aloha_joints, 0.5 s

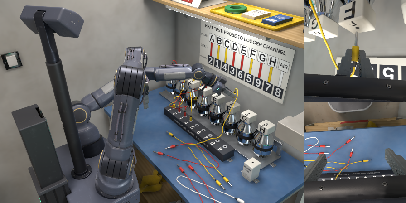R joints -49 20 5 94 -14 82 57, 307 32 346, 0 0 -100, 0 100 0, 110. L joints -8 74 47 36 -60 38 -3, 782 -103 266, 65 -49 -58, 61 80 0, 13. Torso joints 513. Base. Camera -215 -931 1030, 44 72 -54, 83 -55 -5
[-0.147, 1.295, 0.828, 0.631, -1.055, 0.661, -0.047, 0.11, -0.849, 0.352, 0.084, 1.644, -0.237, 1.437, 0.999, 1.00, 0.513, 0.000, 0.000, 0.000]

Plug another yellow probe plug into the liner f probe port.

[-0.139, 1.302, 0.820, 0.646, -1.058, 0.641, -0.040, 0.00, -0.849, 0.352, 0.084, 1.644, -0.237, 1.437, 0.999, 1.00, 0.513, 0.000, 0.000, 0.000]
